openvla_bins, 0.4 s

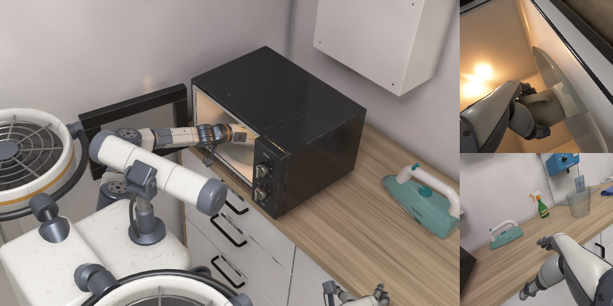R 318 338 1416, 9 -24 97, 100 1 -9, 96, tips 15 -12 123, 21 106 124, 4 106 125, -13 107 122, -28 104 102. L 93 -78 1891, 42 -36 83, -89 -32 32, 71, tips 16 -4 125, 21 -89 125, 4 -90 126, -12 -90 122, -27 -91 109. Camera 1321, 1 -74 -67

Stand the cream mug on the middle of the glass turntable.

128 128 128 128 128 128 255 128 128 128 128 128 128 128 128 128 128 128 128 128 128 128 128 128 128 128 128 128 229 128 144 128 128 116 128 128 119 128 128 120 128 128 122 126
